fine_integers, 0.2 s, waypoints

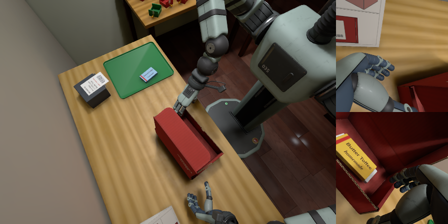R 447 -83 112, -1 1 -100, 97 24 -1, 68, tips 13 -1 104, 18 80 106, 4 80 105, -10 80 102. L 579 205 115, -29 -83 -47, -75 -10 65, 70, tips 12 2 104, 18 -80 105, 3 -80 105, -11 -81 102. Base. Camera 644 144 759, -17 -35 -92, -87 49 -3
44692,-8319,11168,-19277,-24663,-20,6791,1272,-72,10434,1789,7969,10562,370,7990,10524,-1024,7996,10195,57905,20493,11474,17756,-10647,2540,6968,1250,214,10446,1812,-7994,10492,300,-8034,10536,-1054,-8065,10240,0,0,0

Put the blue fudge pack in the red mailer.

45359,-13013,11111,-19807,-24234,-6,6844,1264,-68,10432,1794,7973,10560,374,8001,10523,-1019,8008,10193,57896,20499,11479,17757,-10663,2555,6936,1241,239,10439,1807,-8014,10489,308,-8015,10528,-1049,-8118,10235,-5,-4,-1
